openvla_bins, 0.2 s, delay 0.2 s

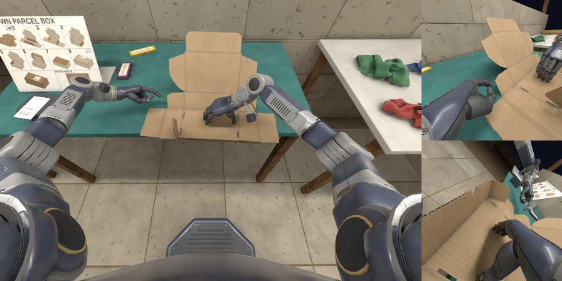R 41 -79 724, -1 42 91, -100 -2 -1, 96, tips 15 -10 122, 21 106 124, 4 106 125, -13 107 122, -28 104 103. L -267 -149 738, 56 58 60, -47 81 -35, 0, tips 33 -78 95, 29 -110 121, 5 -40 64, -10 -37 58, -22 -37 55. Base. Head 0 58. Camera 1367, 0 -53 -85

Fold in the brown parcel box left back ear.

128 128 128 128 128 128 229 128 128 128 128 128 128 128 128 128 128 128 128 128 128 128 128 128 129 126 128 128 0 128 128 128 128 128 128 128 128 128 128 128 128 128 128 128 128 128 128 128 128
